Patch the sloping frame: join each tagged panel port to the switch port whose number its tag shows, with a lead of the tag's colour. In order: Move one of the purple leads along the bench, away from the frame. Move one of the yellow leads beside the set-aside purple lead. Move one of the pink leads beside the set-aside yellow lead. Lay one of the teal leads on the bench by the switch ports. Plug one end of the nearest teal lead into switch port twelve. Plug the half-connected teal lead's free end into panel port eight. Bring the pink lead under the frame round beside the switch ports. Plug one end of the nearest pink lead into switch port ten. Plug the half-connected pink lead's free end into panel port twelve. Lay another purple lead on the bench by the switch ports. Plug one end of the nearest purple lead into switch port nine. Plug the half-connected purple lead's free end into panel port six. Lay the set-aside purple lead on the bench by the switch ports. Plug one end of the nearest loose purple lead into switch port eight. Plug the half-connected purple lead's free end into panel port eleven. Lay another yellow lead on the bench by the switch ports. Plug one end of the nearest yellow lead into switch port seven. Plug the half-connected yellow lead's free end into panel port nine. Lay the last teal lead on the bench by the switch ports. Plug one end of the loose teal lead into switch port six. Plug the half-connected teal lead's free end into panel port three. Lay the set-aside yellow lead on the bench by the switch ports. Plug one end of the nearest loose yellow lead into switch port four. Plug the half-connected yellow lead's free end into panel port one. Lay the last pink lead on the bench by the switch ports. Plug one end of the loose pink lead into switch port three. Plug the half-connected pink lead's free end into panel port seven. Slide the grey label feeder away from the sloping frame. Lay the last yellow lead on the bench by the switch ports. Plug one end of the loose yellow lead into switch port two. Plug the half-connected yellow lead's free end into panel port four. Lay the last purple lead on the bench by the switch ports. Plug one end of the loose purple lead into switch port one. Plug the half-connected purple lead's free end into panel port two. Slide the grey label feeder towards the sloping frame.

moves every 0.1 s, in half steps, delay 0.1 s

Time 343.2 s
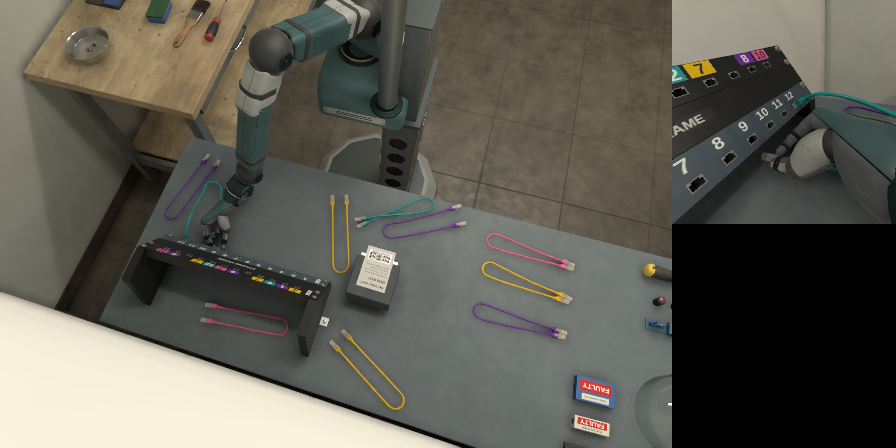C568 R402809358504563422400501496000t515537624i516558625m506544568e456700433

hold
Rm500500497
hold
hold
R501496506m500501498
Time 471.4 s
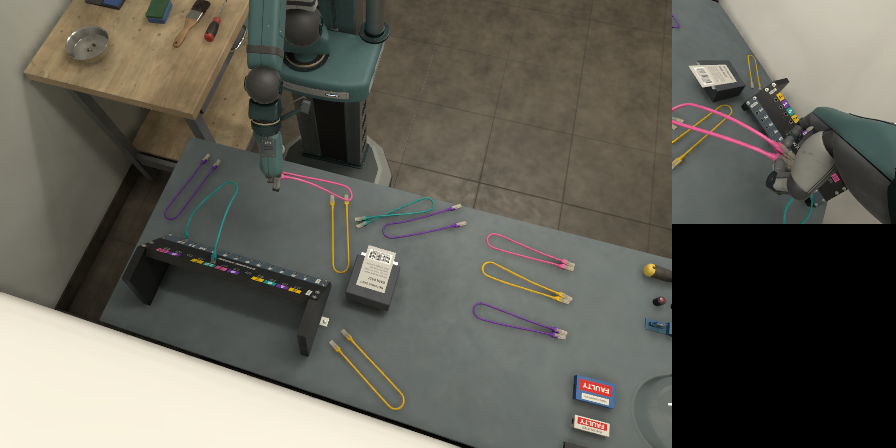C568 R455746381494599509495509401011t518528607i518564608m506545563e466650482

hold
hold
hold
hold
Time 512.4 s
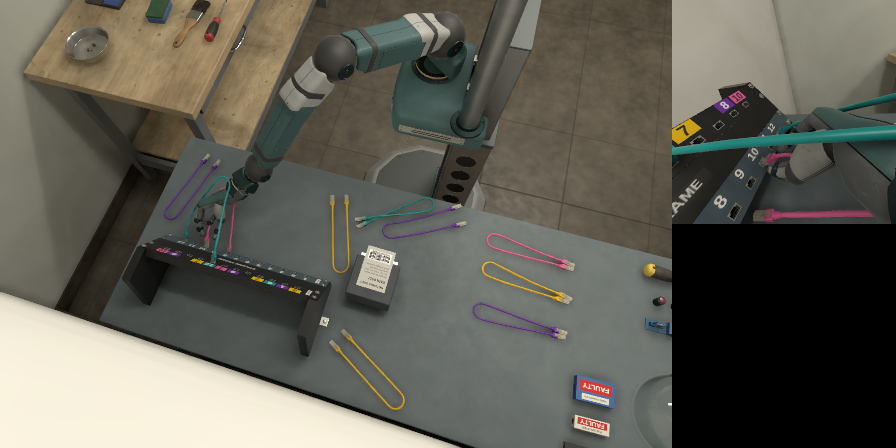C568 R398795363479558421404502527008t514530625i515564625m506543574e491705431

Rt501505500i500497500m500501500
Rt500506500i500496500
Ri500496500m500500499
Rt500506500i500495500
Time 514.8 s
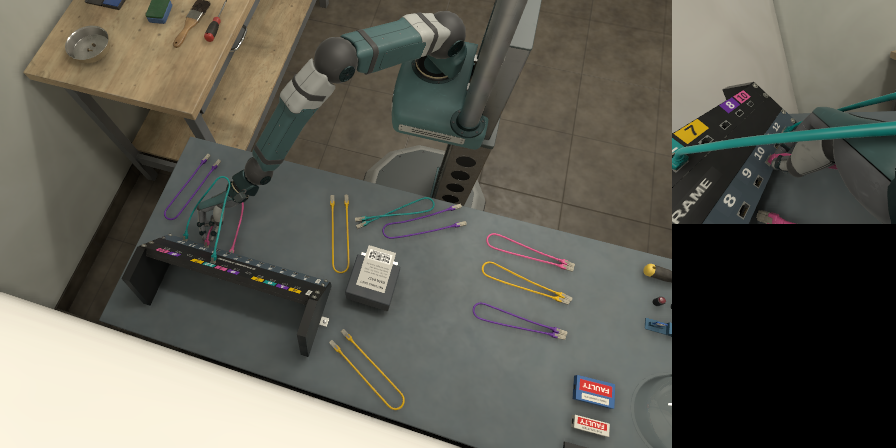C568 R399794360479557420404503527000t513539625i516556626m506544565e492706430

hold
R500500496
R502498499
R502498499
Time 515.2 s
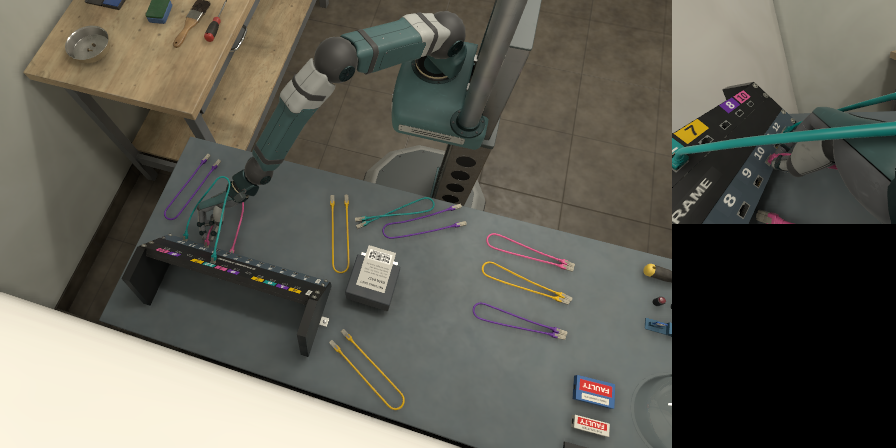C568 R399794360479557420404503527000t513539625i516556626m506545564e492706430

hold
hold
Ri502488496m500500499
Rt502509497i501491497m500500501
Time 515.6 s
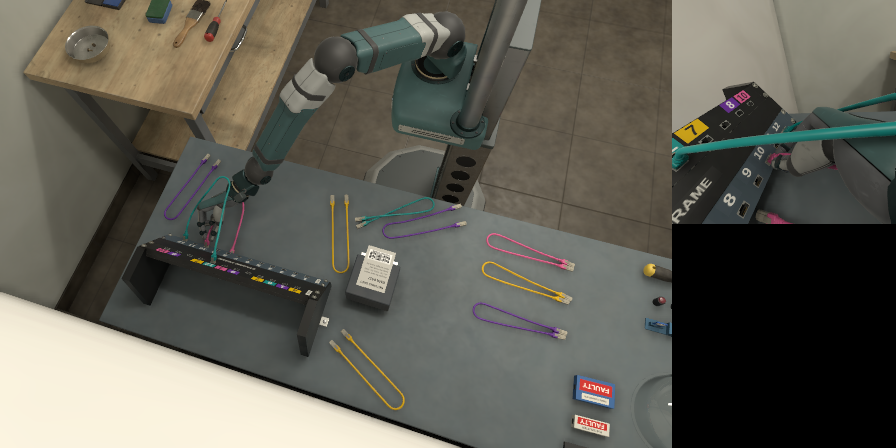C568 R399794360479557420404503527000t514540625i516557626m506545564e492705430

Rt502499499i500500499m500498504
Rt502490499i500508499m500499506
Rt501488500i499510500m500499509
Rt501487500i499510500m500500508
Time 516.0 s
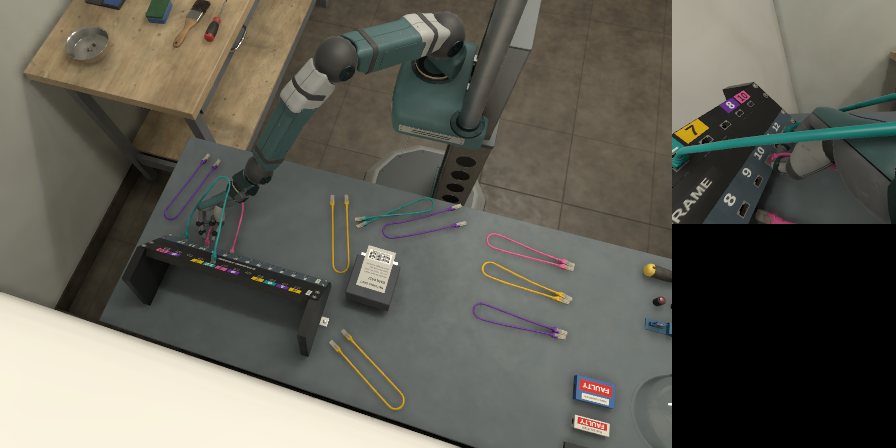C568 R399794360479557420404503527002t515535624i516560625m507544567e492705430

Rt500493500i499505500m500500508
Rt500498500i500501500m499501505
Rm499501505
R501490497
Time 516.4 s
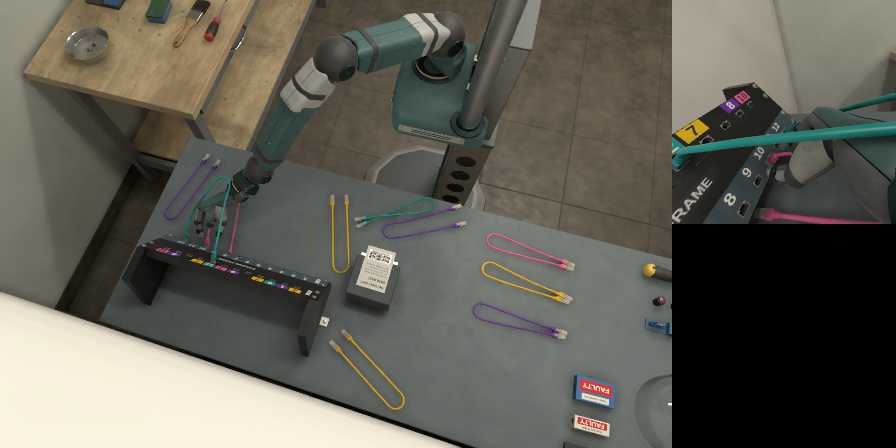C568 R399794361479557420404503527014t515526624i515567625m506544574e492705430

R504478498
R509464500
R514454502m500500501
R513452505m500500499
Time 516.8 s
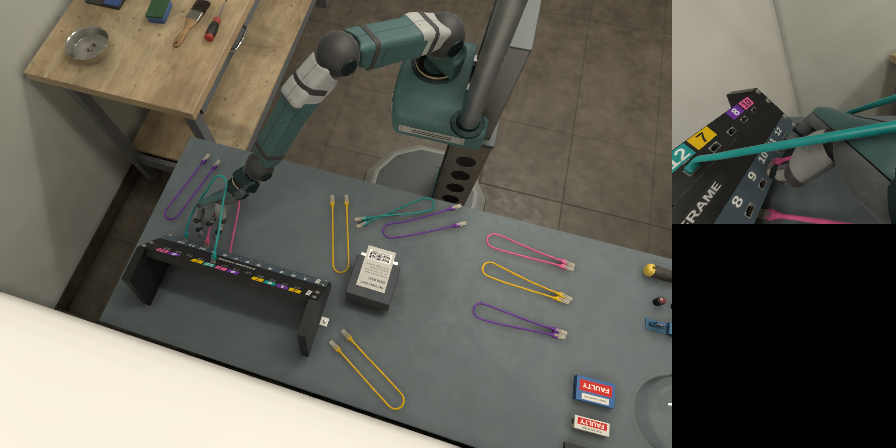C568 R400790360479557420404503527014t515527624i515567626m506544577e493702431

R513460505m500500498
R510476502
Rm500499498
hold
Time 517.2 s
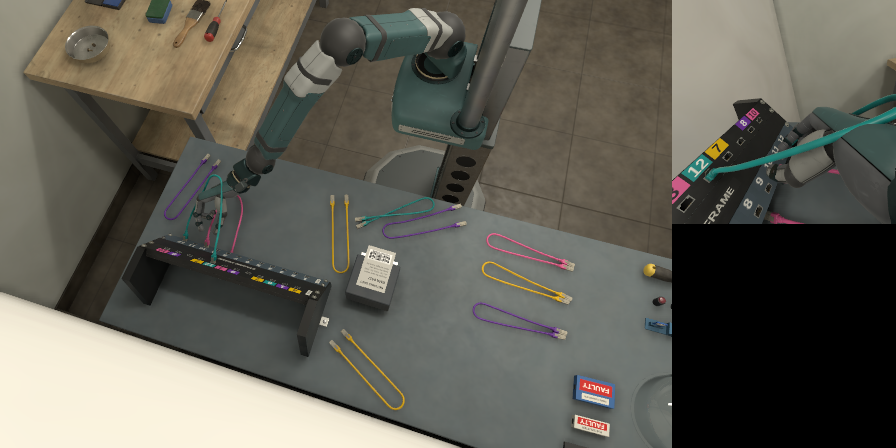C568 R403782361480557420404503527014t515527624i515567626m506544575e496695432

hold
hold
hold
hold
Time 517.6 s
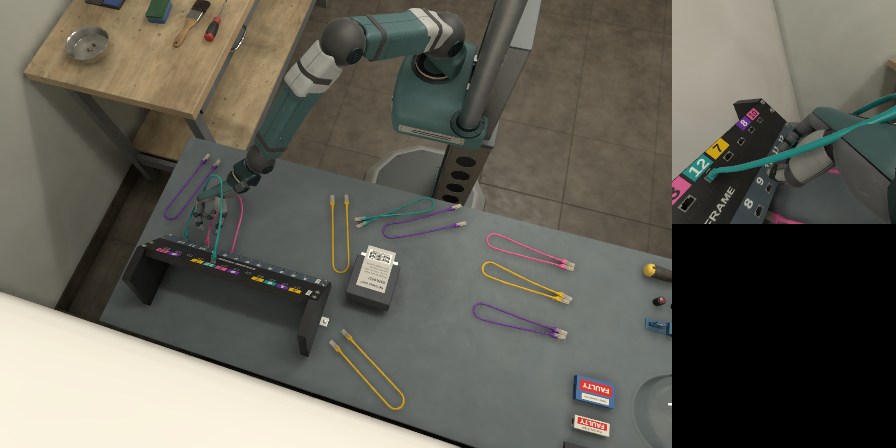C568 R403782361480557420404503527013t515527624i515567626m506543574e496695432

R513508505498500501500
R531516510496500502500
R544524513495500503500
R551528514493500503500
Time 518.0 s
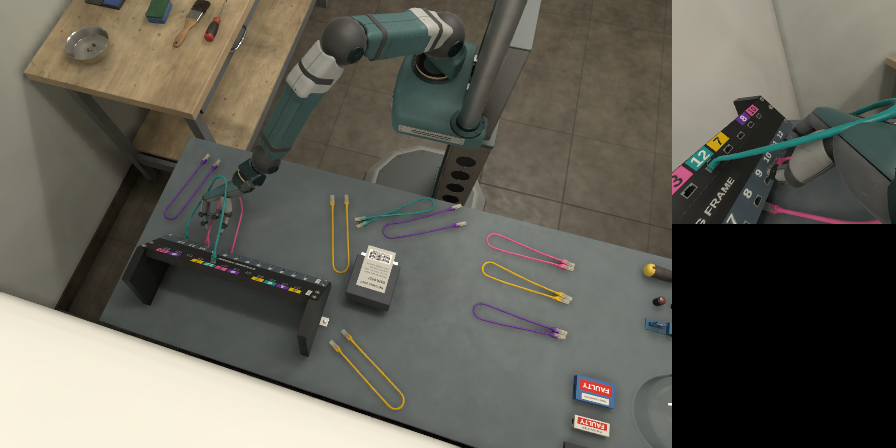C568 R405784362479555419404502526013t515527624i515567626m506543574e497694432

R555530514493500503500
R556530516492500502500
R556530516492500502500
R555530514490500502500
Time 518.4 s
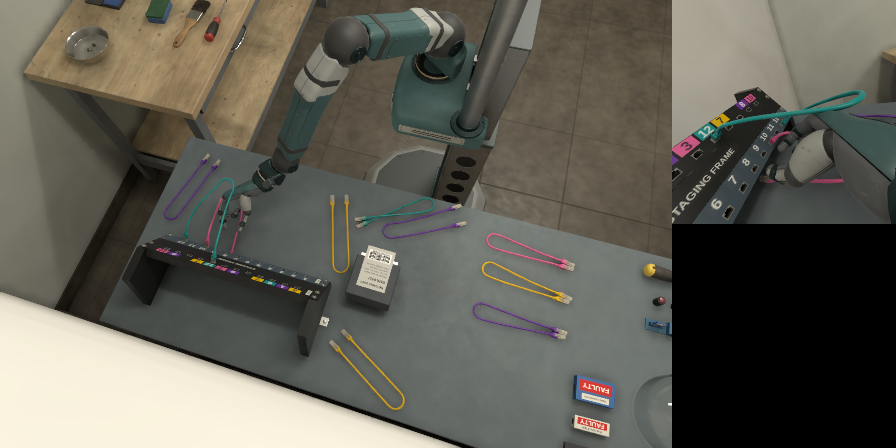C568 R416789365478551417404502526013t515527624i515567626m506543574e498693432

R554530512491498504500
R555530514493498503500t500502500i500498500
R557526513492498502500t500501500i500499500
R558516510492498502500
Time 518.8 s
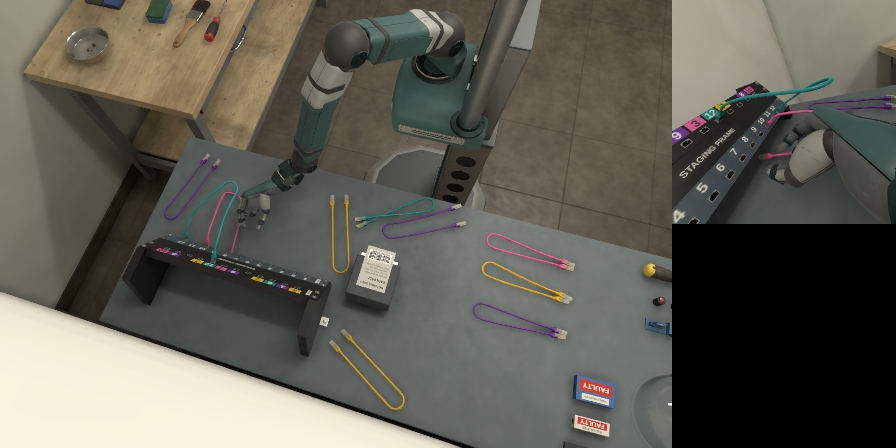C568 R429796369478544413403501525012t515527624i516566626m506543574e498695430

R554484497494496501500
R552458480500492500500
R569472454506484499500
R590506433511478499500
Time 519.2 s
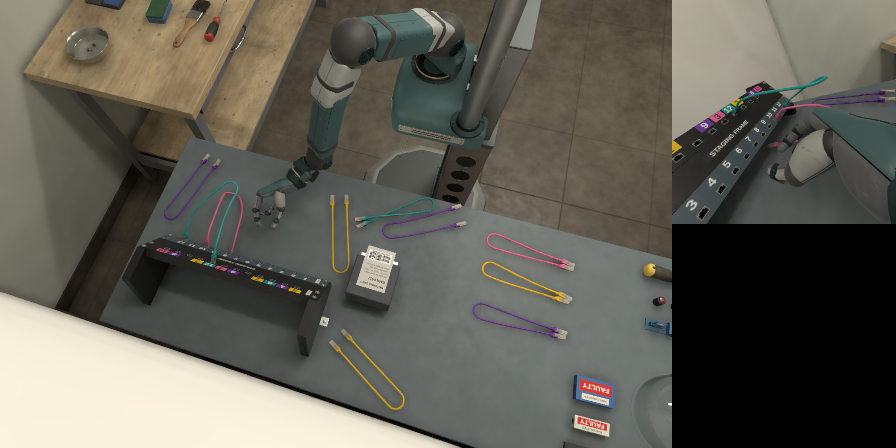C568 R440792367482542411402501521012t515528624i516566626m506543574e502691428

R598526423513474499500
R598528423513474499500
R588522434511476499500
R574518445509480500500
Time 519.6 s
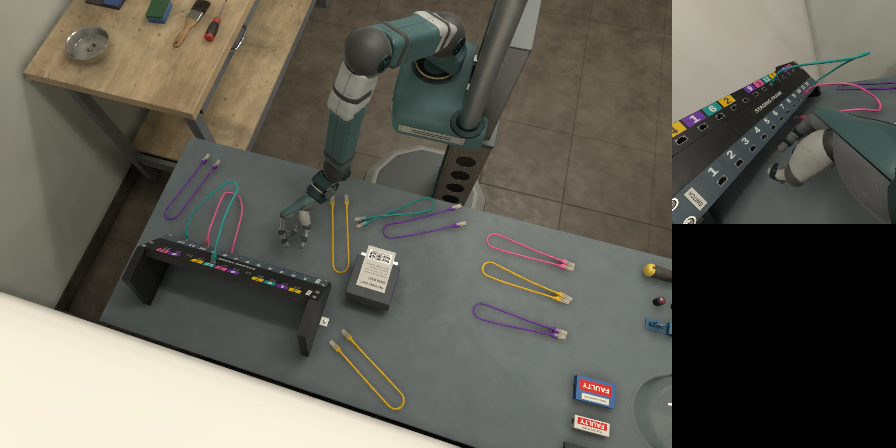C568 R461797353498550413400501503012t515528624i516566626m506543574e509690421

R554514459506486499500
R539510471504490500500
R521504483
R508500494500498500500
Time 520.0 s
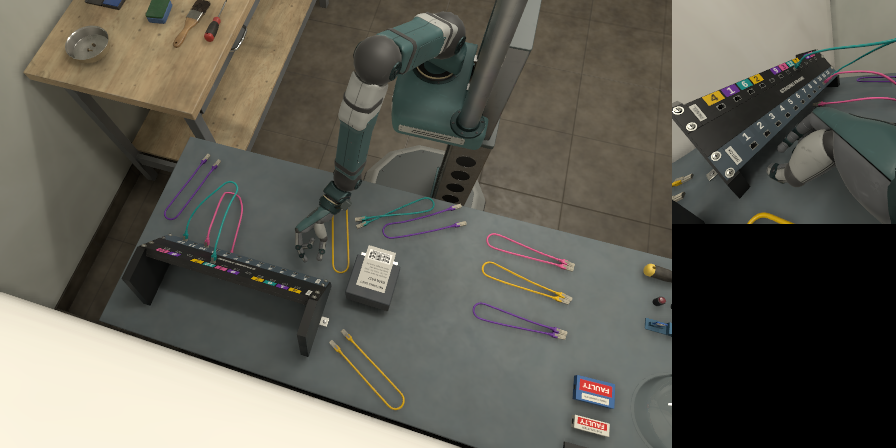C568 R471800345506554416400501494012t515528624i516566626m506543574e514691416

hold
hold
B504500500
B516500499
B532500498
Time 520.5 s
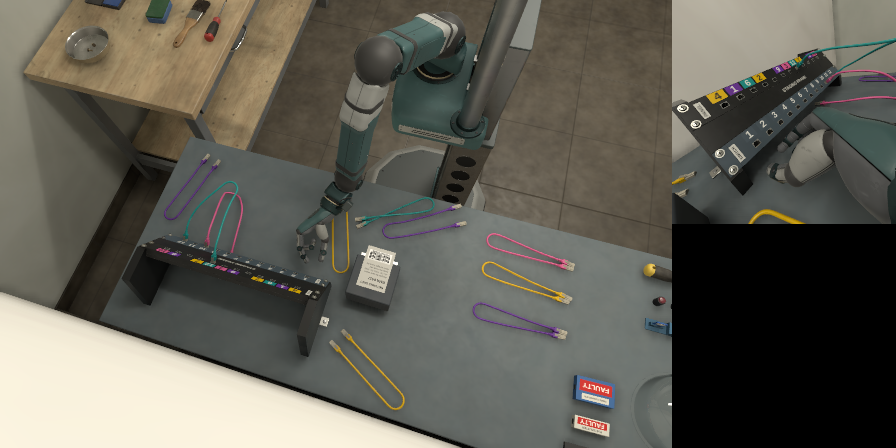C568 R471800345506553416400501494012t515528624i516566626m506543574e514691416

B546500496
B554500495
B555500495
B547500496
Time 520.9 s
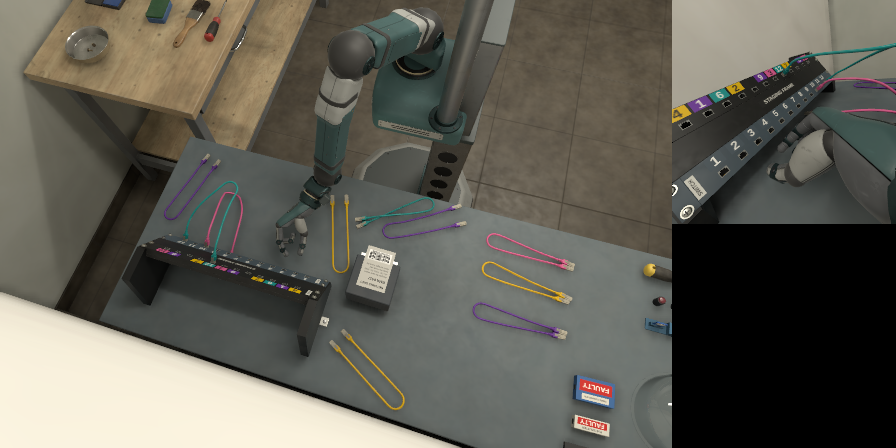C568 R454800351505553416400501494012t515528624i516566626m506543574e498691421

B535500497
B519500498
hold
hold
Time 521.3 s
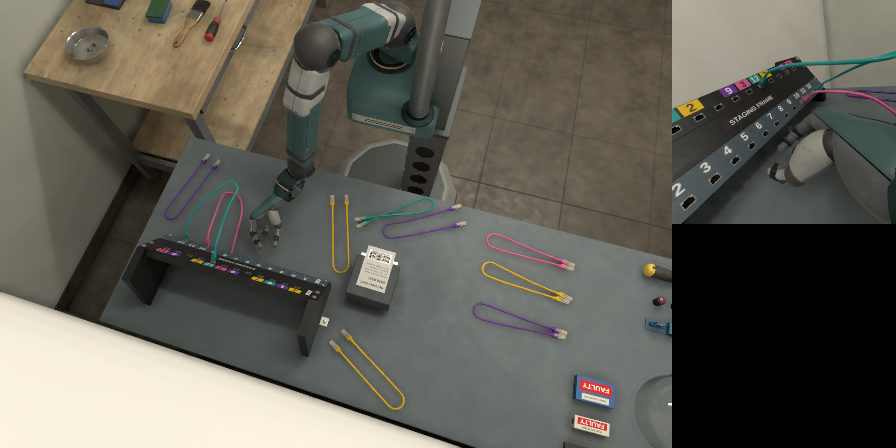C568 R438800357505553416400501495012t515528624i516566626m506543574e482691426

hold
hold
hold
hold
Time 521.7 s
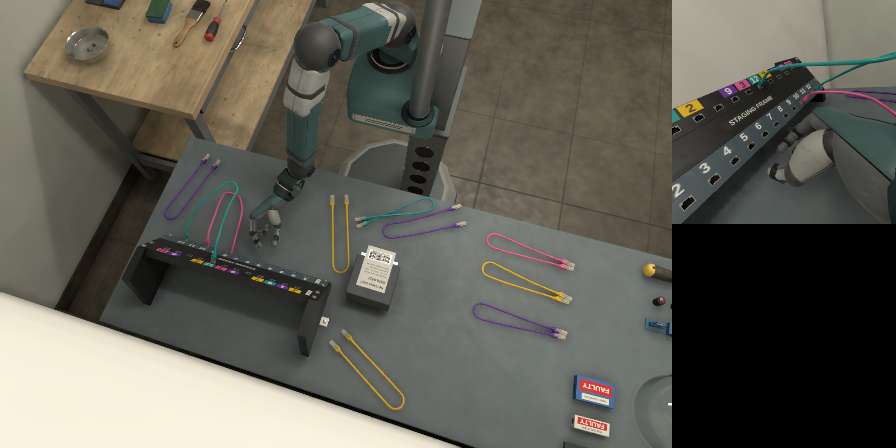C568 R438800357504553416400501495012t515528624i516566626m506543574e483691426

hold
hold
R494502501
R486506502500502500500
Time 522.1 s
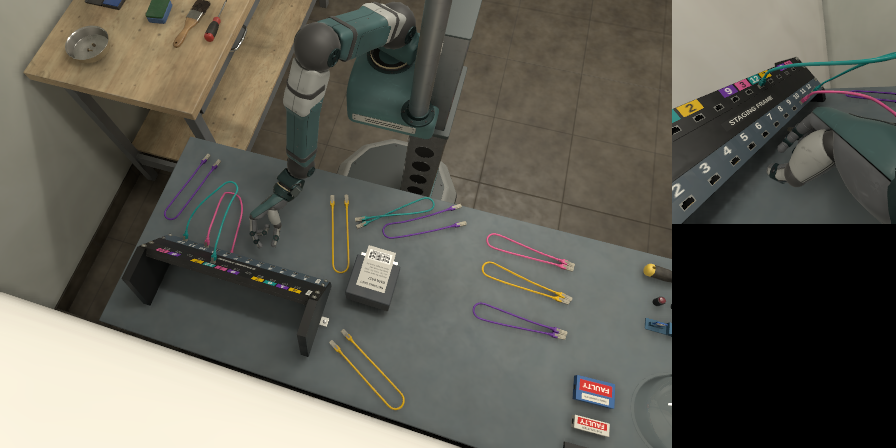C568 R438800356504553416400501495012t515528624i516566626m506543574e483691426

R469510504500504500500
R453512502500506500500
R444510502500508500500
R442512503500508500500
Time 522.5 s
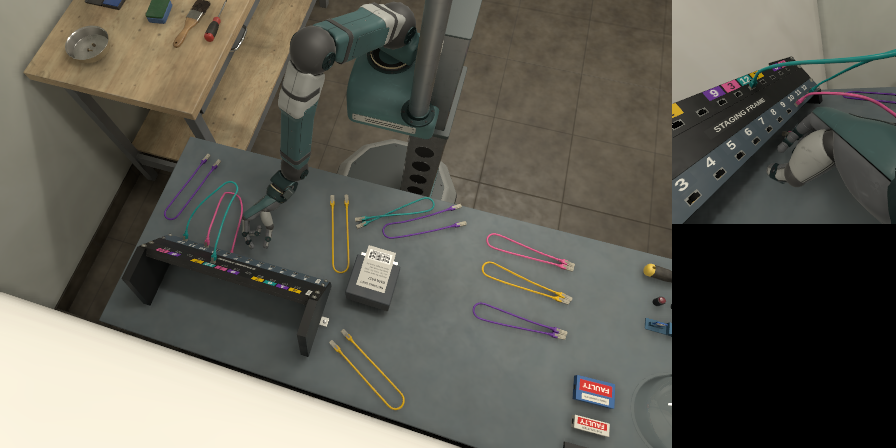C568 R431802356501554416400501499012t515528624i516566626m506543574e480693426

R440512504500508500500
R442512503500508500500
R452510505500506500500
R462506504500504500500
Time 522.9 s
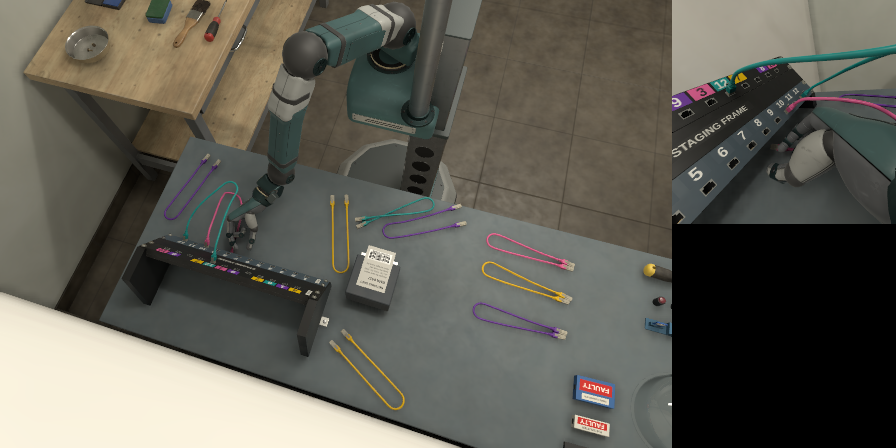C568 R419804357497554416400501504012t515528624i516566626m506543574e475698428

R478504504
R490500502500502500500
hold
hold
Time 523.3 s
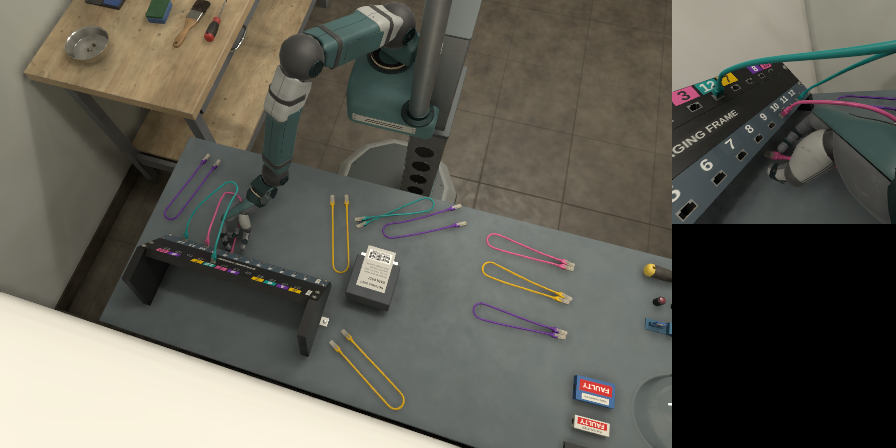C568 R415805357495554416400501506012t515528624i516566626m506543574e473700428

hold
R489504490
R479508479
R478514477
R486516484
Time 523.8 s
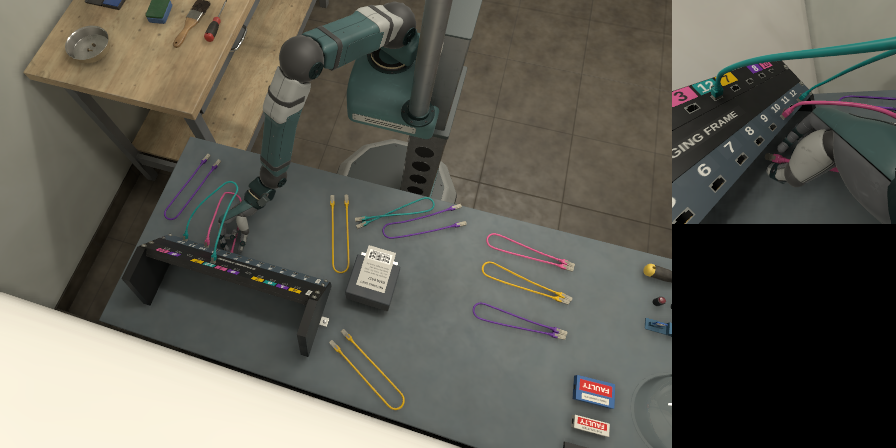C568 R413806355495554416400501506012t515528624i516566626m506543574e473702428

R493516494
R497516499
hold
hold
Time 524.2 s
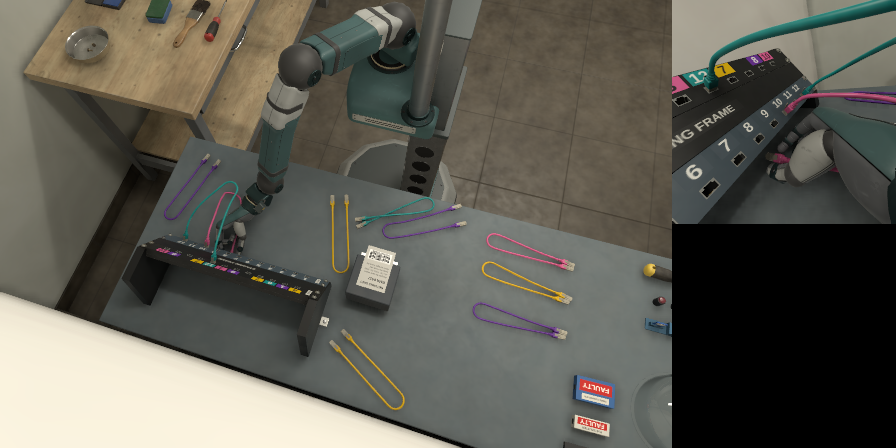C568 R411809353495554416400501506012t515528624i516566626m506543574e472706426

R501500502
hold
hold
hold
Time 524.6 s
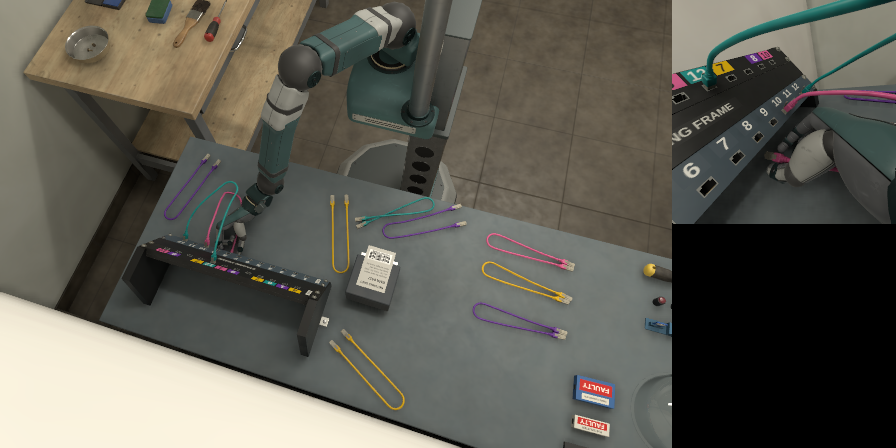C568 R411810353495554416400501506012t515528624i516566626m506543574e472706426

Rt500505500i500495500
hold
Rt500505500i500494500
Rt499505500i500494500
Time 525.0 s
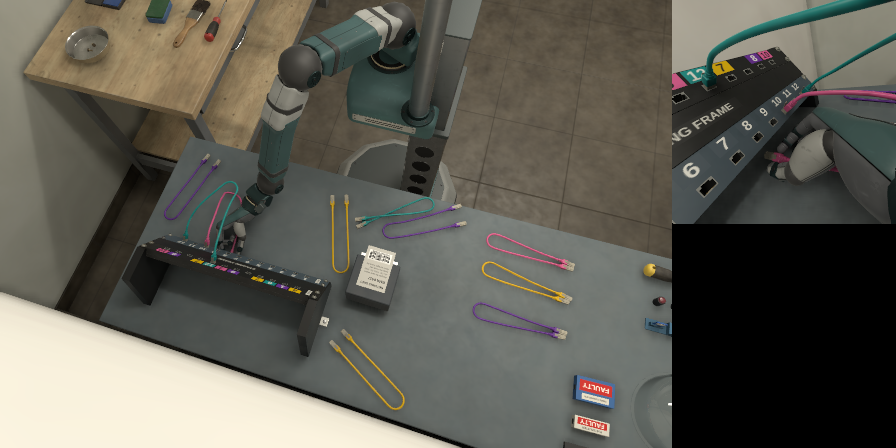C568 R411810353495554416400501506009t515530625i516564626m506543574e472706426

Rt500501499i500498499
Rt500506498i501493498m500500499
Rt501513496i502486495m500500497
Rt501512497i502488497
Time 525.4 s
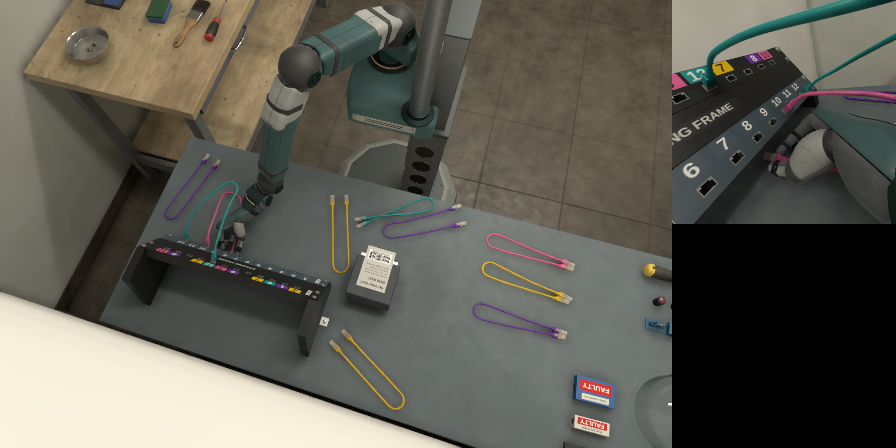C568 R411810353495554416400501506005t515532624i516560626m506543574e472706426

Rt500509498i501491498m500500497
Rm500500497
Rm500500497
Rm500500497
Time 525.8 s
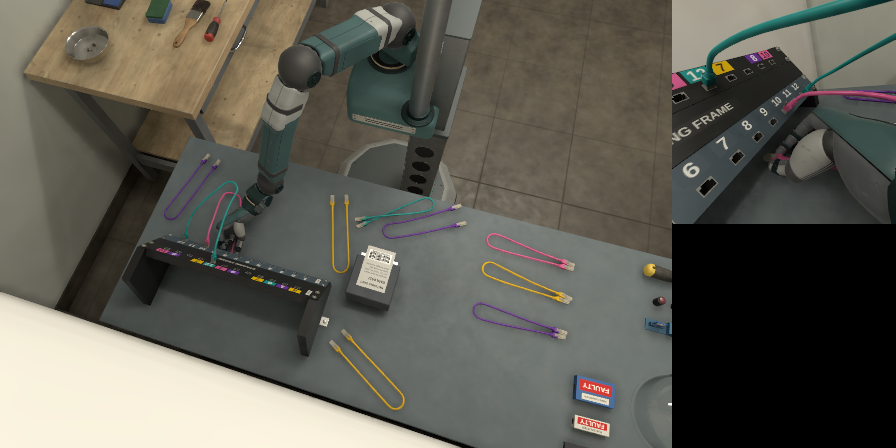C568 R411810353495554416400501506002t516534624i516558626m506544571e472706426

hold
Rm500500497
hold
hold
R501496506m500500497
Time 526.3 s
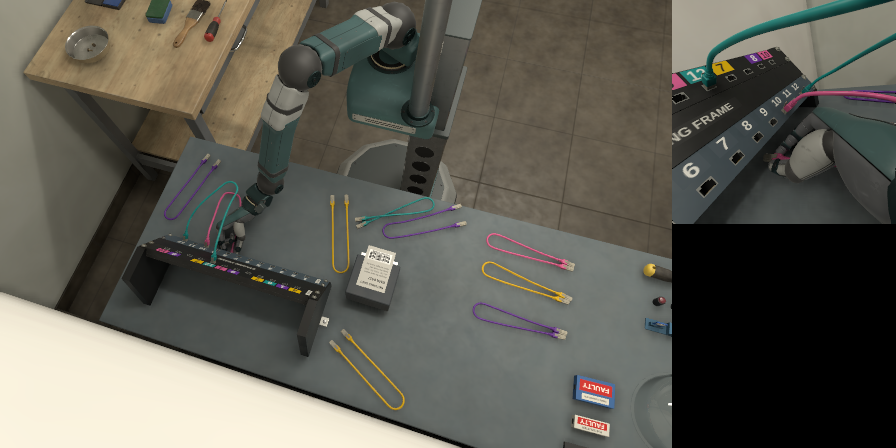C568 R411810353495554416400501506002t516534624i516558626m506544567e472706426

R502492514500502500500
R503490525
R503490534500504500500
R502492537499504498500
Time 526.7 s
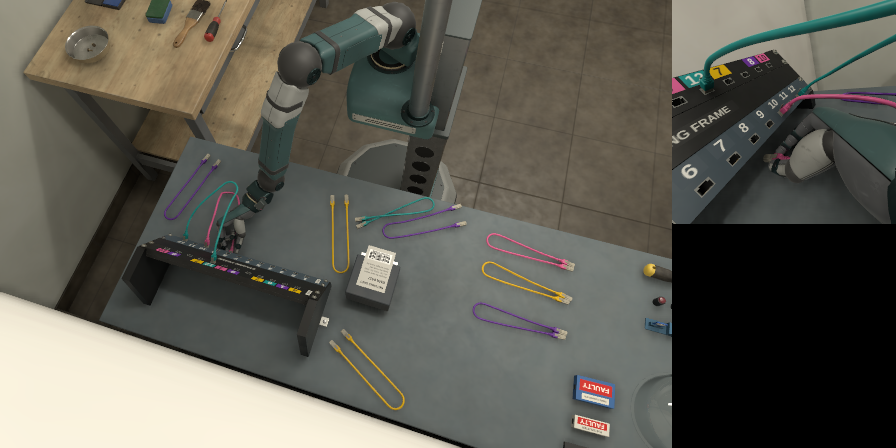C568 R411809356494554416400501507002t516534624i516558626m506544564e471704427

R504492538499504498500
R510488535498504501500
R521486530498502501500
R542480514496498500500
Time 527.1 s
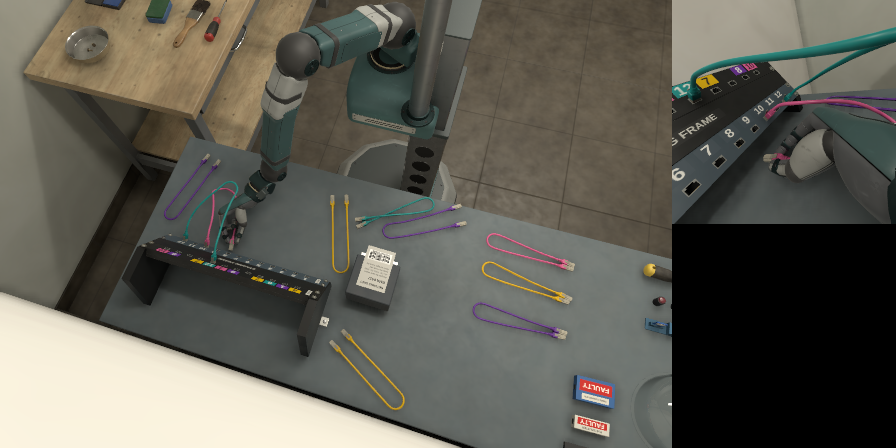C568 R412807363492553416401501510002t516534624i516558626m506544564e471700430

R560474496494494501500
R573472486492492502500
R576468482491490500500t500509498m500501499
R568454481493490499500t501510497i502489496
